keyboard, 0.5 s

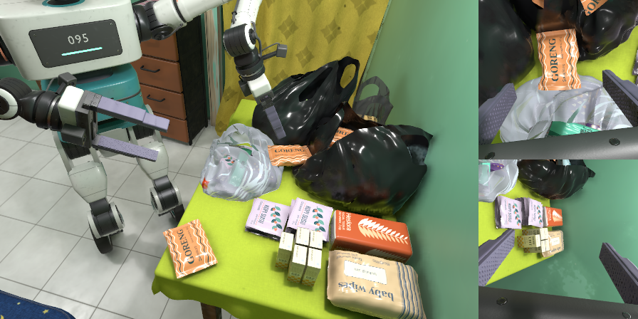R -160 368 455, 92 38 4, 37 -87 -33, 120. L 109 486 705, 41 91 8, 18 0 -98, 122. Camera 674, 1 67 74, 100 -2 0

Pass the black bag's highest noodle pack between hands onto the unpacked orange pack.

L> d17 f78 w6 k1 e3 j2 x8
